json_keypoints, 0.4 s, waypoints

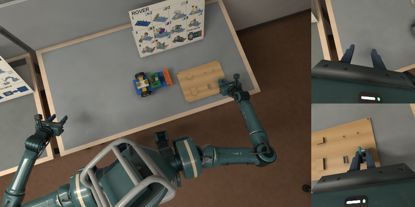R 359 -584 846, 64 1 -77, 2 -100 0, 16. L 401 331 973, 56 -25 -79, -41 -91 0, 50. Base. Camera 156 -105 2008, 16 -5 -99, -29 -96 0
{"right": {"points": [282.6, -585.4, 938.2, 359.0, -565.9, 845.8, 359.7, -602.3, 846.0]}, "left": {"points": [333.4, 360.9, 1067.3, 386.7, 299.0, 972.7, 415.5, 363.0, 973.0]}, "base": [0.0, 0.0, 0.000]}

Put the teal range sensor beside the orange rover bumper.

{"right": {"points": [282.9, -583.4, 961.9, 359.8, -572.2, 869.9, 360.0, -592.2, 869.9]}, "base": [-0.4, 0.3, 0.001]}
